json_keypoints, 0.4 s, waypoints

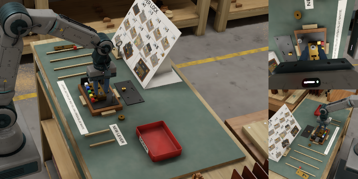R 469 1 971, 0 0 -100, -100 4 0, 32. Base. Camera -87 -1337 2104, 37 70 -61, 90 -43 6
{"arm": {"points": [469.0, 0.7, 1090.9, 495.0, -0.1, 970.9, 442.7, 2.0, 970.9]}, "base": [0.0, 0.0, 0.000]}

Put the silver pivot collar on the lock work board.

{"arm": {"points": [468.9, 0.8, 1081.8, 495.0, 0.0, 961.8, 442.8, 2.1, 961.8]}}
